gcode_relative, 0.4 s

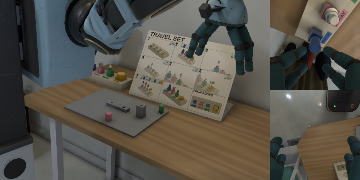R 259 -397 1137, 0 0 -100, 0 100 0, 112, tips 19 -66 131, 19 66 131, -19 66 131, -19 -66 131. L 514 450 875, -18 23 -96, -78 -62 0, 28, tips 18 22 131, 19 -22 131, -19 -22 131, -19 22 131. Base. Camera -348 -750 1350, 64 65 -41, 73 -68 6

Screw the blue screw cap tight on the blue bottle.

T2 G91 G1 X-4.3 Y-12.2 Z0.3 A0.0 B0.1 C46.5 S28.6
